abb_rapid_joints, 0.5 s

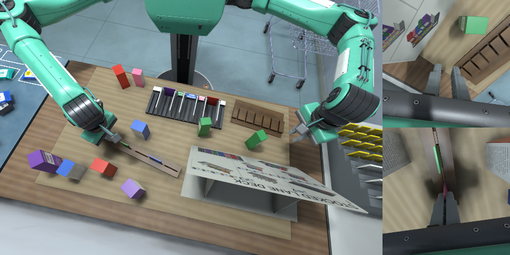R joints 95 42 -100 88 -87 84 -21, 655 -250 73, 0 0 -100, 92 -39 0, 2. L joints 100 53 -90 82 95 -99 137, 655 395 196, 0 0 -100, -95 -30 0, 18. Torso joints 593. Base. Camera 876 19 728, -39 5 -92, -3 100 7
T_ROB_R: MoveAbsJ [94.6,41.6,-99.7,88.3,-86.5,83.5,-20.9], vmax, fine, tool0;
T_ROB_R: g_MoveTo 1.7;
T_ROB_L: MoveAbsJ [100.2,53.0,-90.1,82.3,94.8,-98.7,136.9], vmax, fine, tool0;
T_ROB_L: g_MoveTo 17.7;
Set_torso [593.3];
Set_base [0.0,0.0,0.0];

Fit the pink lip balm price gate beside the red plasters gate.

T_ROB_R: MoveAbsJ [98.7,41.7,-97.4,88.7,-83.7,88.6,-20.6], vmax, fine, tool0;
T_ROB_R: g_MoveTo 0.0;
T_ROB_L: MoveAbsJ [100.3,53.1,-90.1,82.4,94.8,-98.7,136.9], vmax, fine, tool0;
